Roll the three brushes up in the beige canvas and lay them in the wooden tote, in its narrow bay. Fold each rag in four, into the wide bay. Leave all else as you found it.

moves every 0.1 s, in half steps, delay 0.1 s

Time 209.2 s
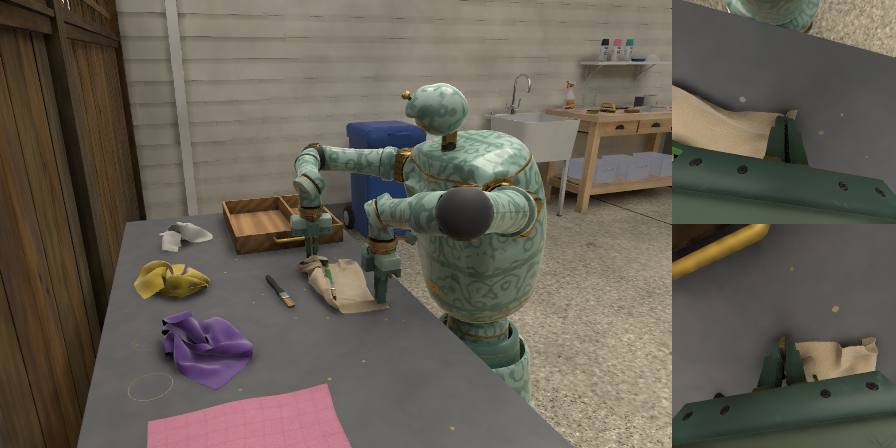C519 R482636562500600500598499521007e481577634 L525636500499600500533500406002e553560437

R499498508 L501500487
R499498508 L500498489
R500498511 L500498489
R500496511 L501498487
R499498508 L501498487
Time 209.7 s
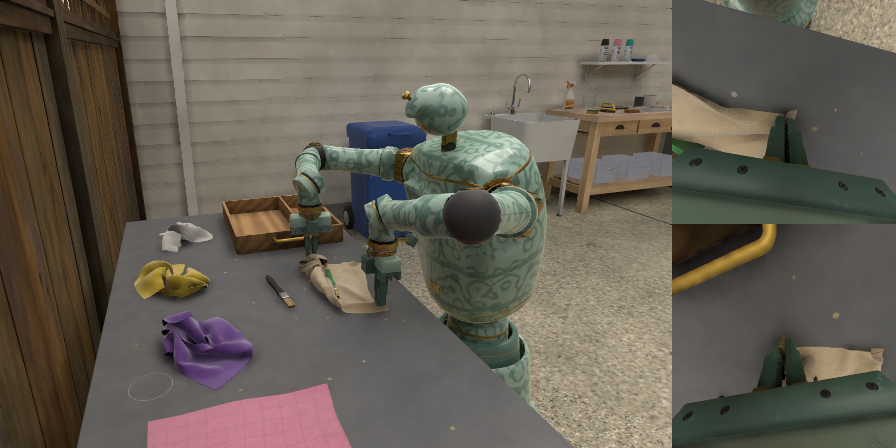C519 R482636564501600500598499521007e482577637 L525636497499600500533500406002e556561435

R499498508 L501498487
R499498508 L501500487
R499496508 L502500490
R499496508 L502498490
R498498510 L501498487
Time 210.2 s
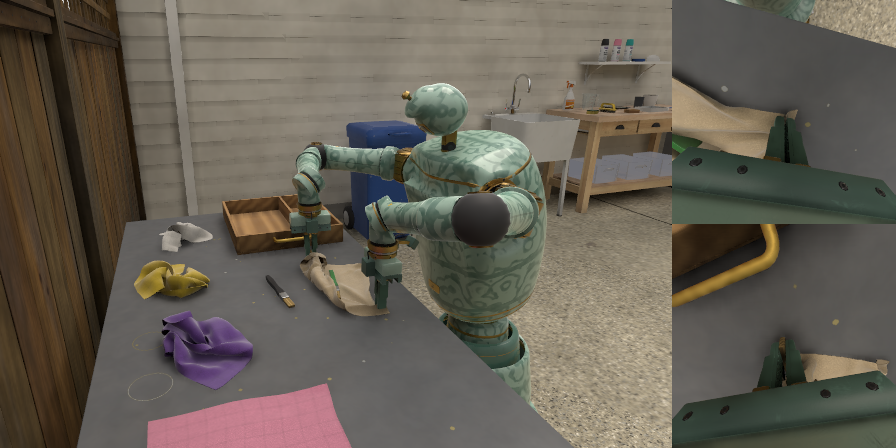C519 R481635567501600500598499521007e483576639 L525636494499600500533500406002e559561433

R500498511 L501498487
R501498509 L501500487
R499498508 L500498489498500499500
R499498508 L501498487
R498498510 L501498487
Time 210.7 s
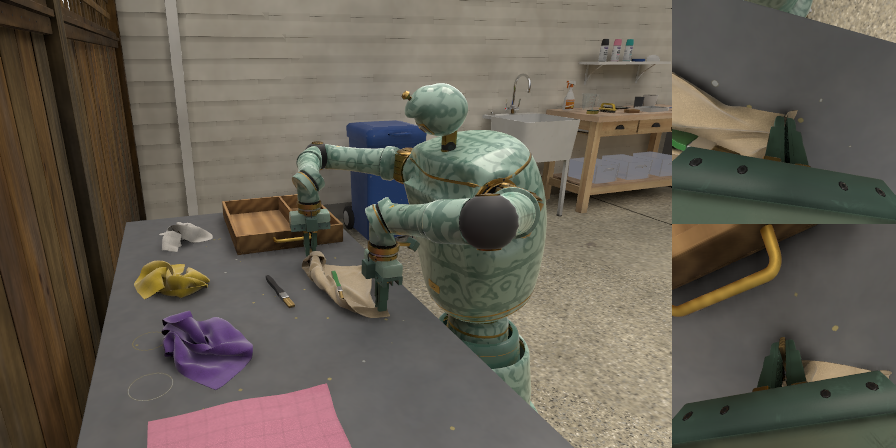C519 R481635569501600500598499521007e484576641 L525636490500600500533500406002e562562431

R498496510 L501500487
R499496508 L500500489
R499498508 L502498490
R498498510 L502498488
R498498510 L501498487
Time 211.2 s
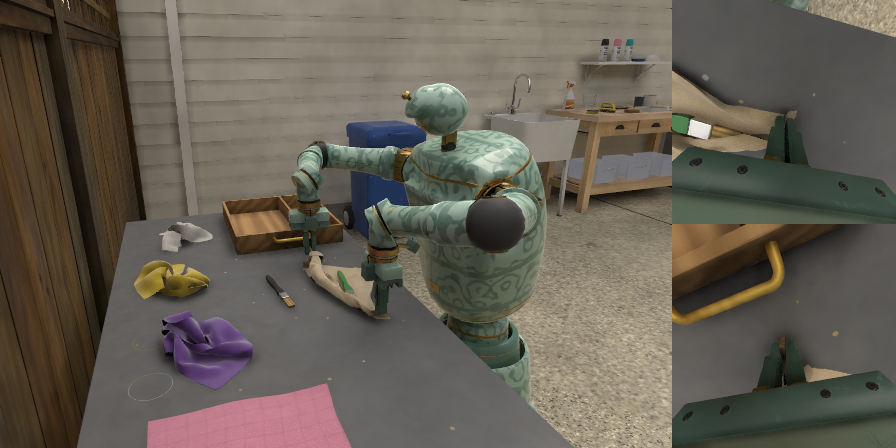C519 R480635571501600500598499521007e484576643 L525636488500600500533500406002e564562430

R499498508 L501500487
R499498508 L501500487
R500498511 L501498487
R500498511 L500498489
R498498510 L502498490
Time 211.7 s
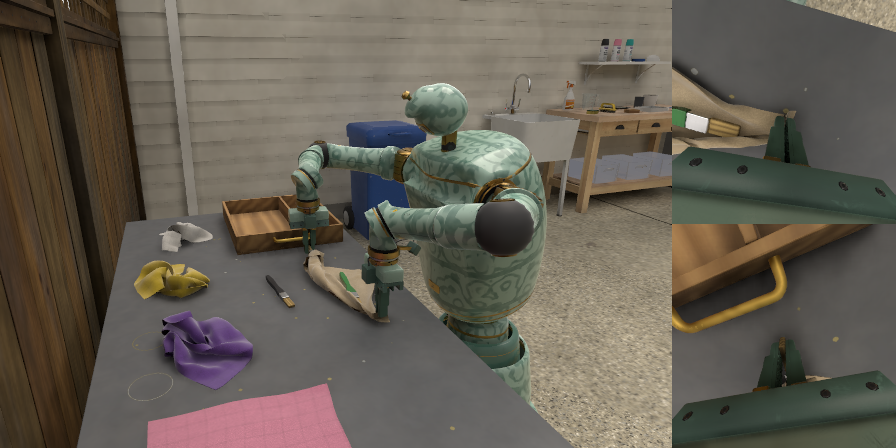C519 R480634573501600500598499521007e485576645 L525636484500600500533500406002e567563429

R498498510 L502498488
R498496510 L501498485
R498496510 L501498487
R498498510 L501500487
R499498508 L502500490
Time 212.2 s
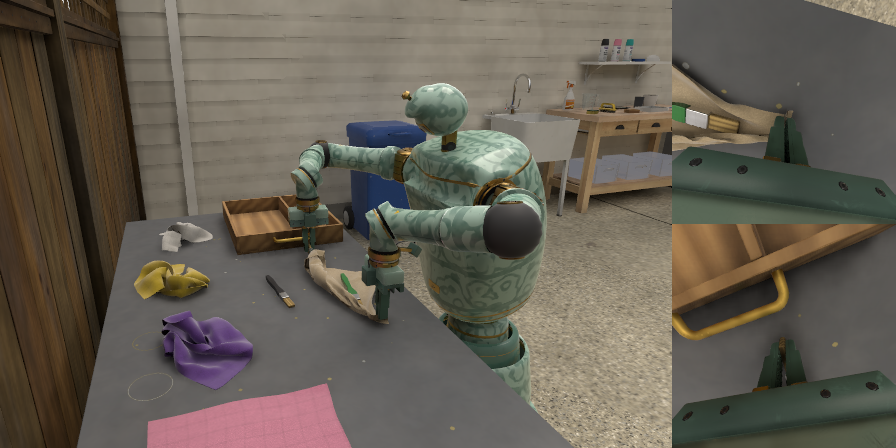C519 R479634576501600500598499522007e486576648 L525636482500600500533500406002e570564427

hold
hold
L501498498
hold
hold
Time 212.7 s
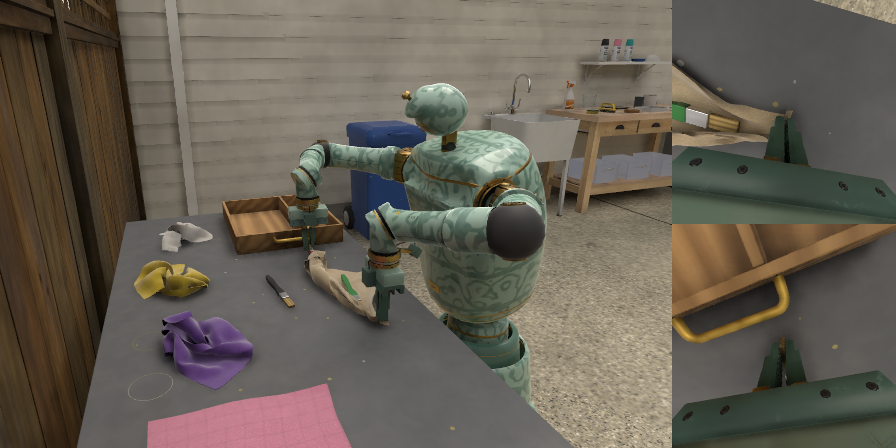C519 R479634576501600500598499522007e487576648 L525636480500600500533500406002e571564427

hold
hold
hold
hold
hold
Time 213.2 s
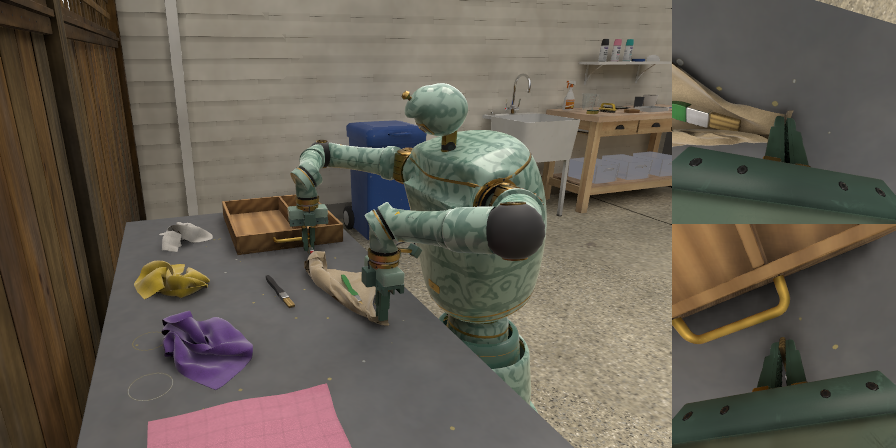C519 R479634577501600500598499521007e487576648 L525636480500600499533500406002e571564427

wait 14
L497500497
L493498495
L491498495
L491498496
L489500496
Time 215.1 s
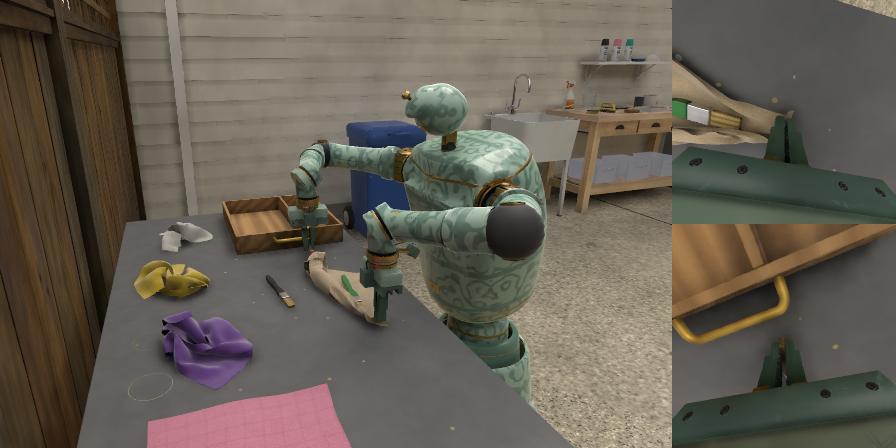C519 R479634577501600500598499521007e487576648 L523635479500600500533500406002e570564427

L489498494
L491498495
L491498495
L489498494
L489498494
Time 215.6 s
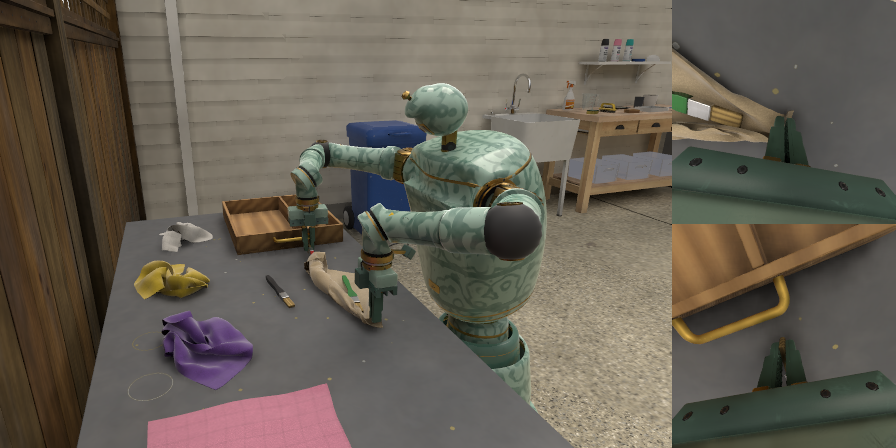C519 R479634577501600500598499521007e487576648 L520635478500600500533500406002e569564428

L489498494
L491500495
L491500495
L491498495
L489498496
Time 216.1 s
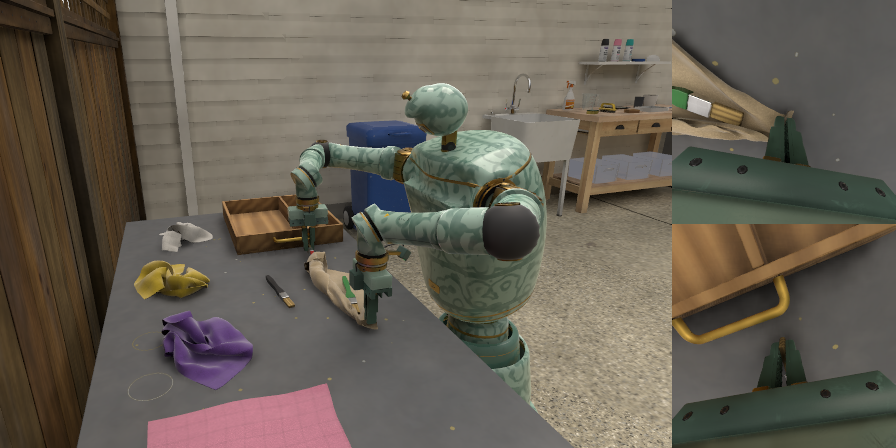C519 R479634577501600500598499521007e487576648 L518635476500600500533500406002e569565428

L489498496
L491498495
L491498495
L491500495
L491500495
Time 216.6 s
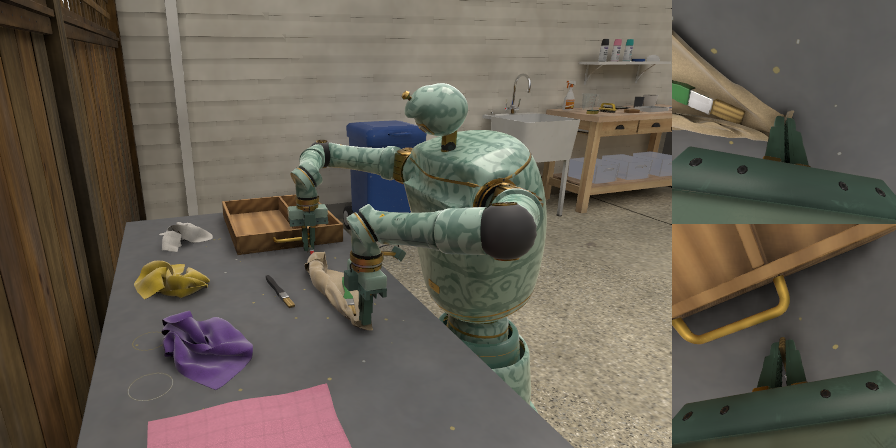C519 R479634576501600500598499521007e487576648 L515635475500600500533500406002e567565428

L491498495
L489498494
L489498494
L489498494
L491498495
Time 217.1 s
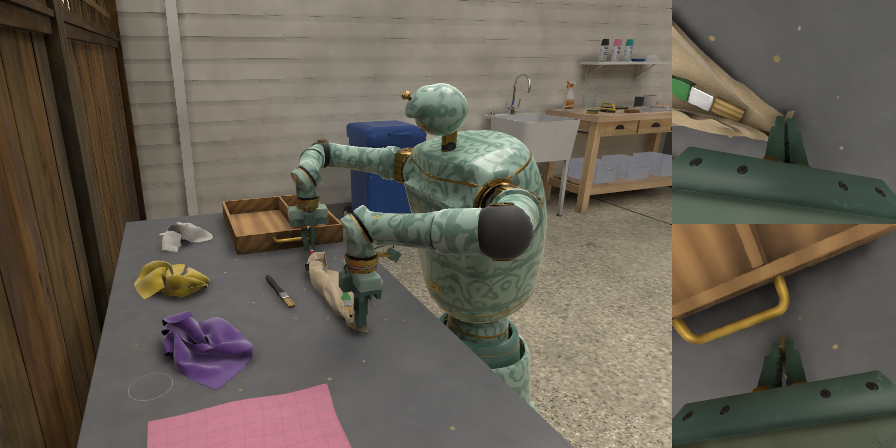C519 R479634577501600500598499521007e487576648 L512635473500600500533500406002e566565429

L491498496
L489498496
L489498494
L491498495
L492498493
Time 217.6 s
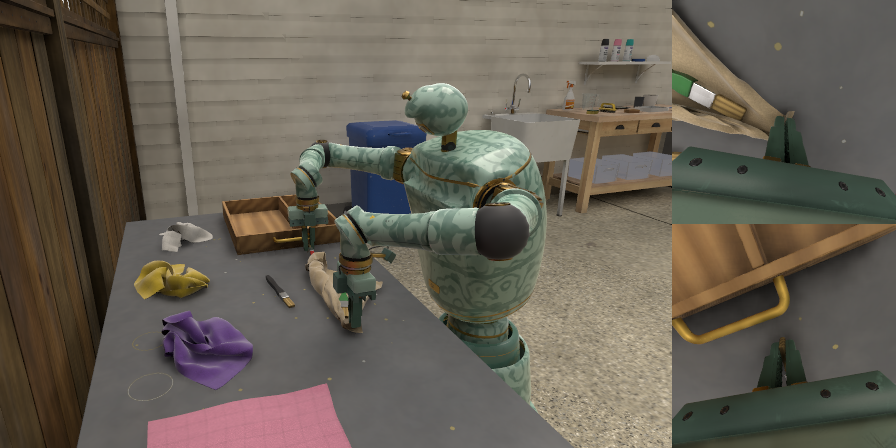C519 R479634577501600500598499521007e487576648 L509635472500600500533500406002e565565429

L493498491
L495498490
L497498490
L498500489
L501500487
